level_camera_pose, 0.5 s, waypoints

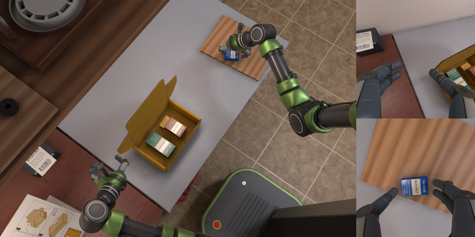R 243 1192 695, 2 98 20, 100 -1 -7, 70, tips 0 -45 146, 12 43 147, -12 42 147. L -239 1067 192, -31 69 66, 90 0 44, 55, tips 0 37 145, 12 -36 147, -12 -36 146. Base. Camera 1994, 0 95 31, 100 0 0
R561798424502598520600499493070t500500500i500500500m500500500 L440767298469569566590500544055t500500500i500500500m500500500 B500500500

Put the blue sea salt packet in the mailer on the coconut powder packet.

R561803424502598520600499493061t500507500i500494500m500494500 L440767298469569566590500544056m500500501
